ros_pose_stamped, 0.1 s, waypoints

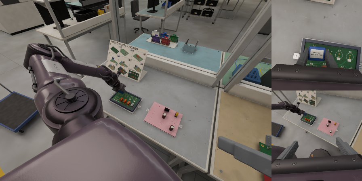R 302 -18 532, 21 64 -74, 83 -52 -22, 110. L 367 606 79, 39 19 -90, 44 -90 0, 43. Base. Camera 101 65 742, 40 52 -75, 79 -61 0
right_pose: {position: {x: 0.3025, y: -0.0178, z: 0.5318}, orientation: {x: -0.833, y: -0.418, z: -0.255, w: 0.258}}
right_gripper: {position: 0.1100}
left_pose: {position: {x: 0.3674, y: 0.6064, z: 0.0786}, orientation: {x: -0.951, y: -0.219, z: -0.214, w: 0.049}}
left_gripper: {position: 0.0434}
base: {forward: 0.0000, left: 0.0000, turn_left: 0.000}

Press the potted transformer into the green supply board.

right_pose: {position: {x: 0.3023, y: -0.0180, z: 0.5318}, orientation: {x: -0.833, y: -0.418, z: -0.255, w: 0.258}}
left_pose: {position: {x: 0.3641, y: 0.6137, z: 0.0718}, orientation: {x: -0.956, y: -0.197, z: -0.215, w: 0.043}}
left_gripper: {position: 0.0336}
base: {forward: 0.0001, left: 0.0000, turn_left: 0.000}
